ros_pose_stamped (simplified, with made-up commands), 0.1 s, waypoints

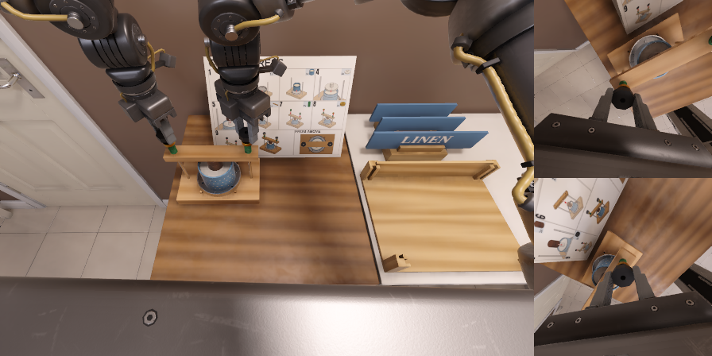R 487 58 231, 0 -1 -100, -67 -74 1, 34. L 481 247 230, 0 1 -100, -63 -77 -1, 34. Base. Camera 118 1 637, 52 1 -85, 2 -100 0
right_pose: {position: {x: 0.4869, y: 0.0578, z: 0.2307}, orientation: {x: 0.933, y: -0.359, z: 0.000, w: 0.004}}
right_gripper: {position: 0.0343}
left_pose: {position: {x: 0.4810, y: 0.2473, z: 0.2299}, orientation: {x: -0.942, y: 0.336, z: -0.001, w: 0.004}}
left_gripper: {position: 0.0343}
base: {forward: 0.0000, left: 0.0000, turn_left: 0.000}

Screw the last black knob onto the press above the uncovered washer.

right_pose: {position: {x: 0.4870, y: 0.0586, z: 0.2296}, orientation: {x: 0.643, y: -0.766, z: -0.002, w: 0.002}}
right_gripper: {position: 0.0247}
left_pose: {position: {x: 0.4813, y: 0.2477, z: 0.2280}, orientation: {x: -0.659, y: 0.752, z: -0.002, w: 0.002}}
left_gripper: {position: 0.0251}
base: {forward: -0.0002, left: 0.0000, turn_left: -0.001}
